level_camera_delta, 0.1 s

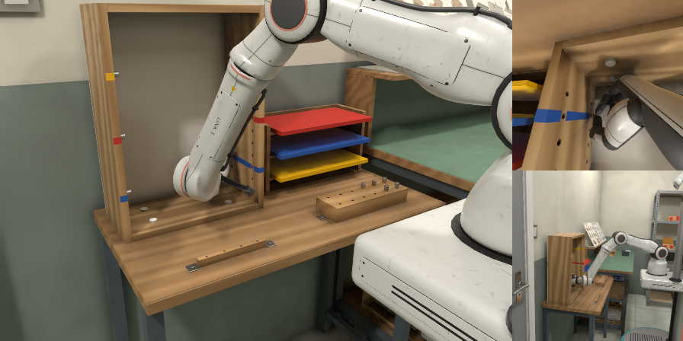R -82 370 1122, 28 -31 91, -37 84 40, 0, tips 24 54 154, 26 80 157, 9 63 90, -15 61 80, -31 59 73. Base. Camera 480, 0 35 94, 100 0 0

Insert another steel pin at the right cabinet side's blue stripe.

R504500503500500500500t503514493i502486493m500501499r500501500l500500500 B500500500
